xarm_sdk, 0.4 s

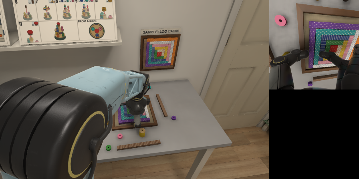R 632 -34 30, 14 6 -99, 92 37 15, 30, tips 0 -28 158, 30 124 157, 0 26 160, -30 122 159. Camera 92 -165 679, 75 19 -63, 25 -97 1
arm.set_servo_cartesian([632.4, -33.5, 30.5, 171.3, -0.4, 111.8])
arm.set_gripper_position(168)
arm.move_thumb(0.0, -27.6, 157.9)
arm.move_index(30.3, 124.3, 157.2)
arm.move_middle(0.0, 25.7, 160.0)
arm.move_ring(-30.3, 122.4, 159.1)

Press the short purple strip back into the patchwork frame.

arm.set_servo_cartesian([636.0, -32.3, 23.7, 171.4, 0.1, 111.8])
arm.set_gripper_position(169)
arm.move_thumb(0.0, -27.3, 158.0)
arm.move_index(30.3, 124.2, 157.3)
arm.move_middle(0.0, 25.9, 160.7)
arm.move_ring(-30.3, 125.6, 155.9)
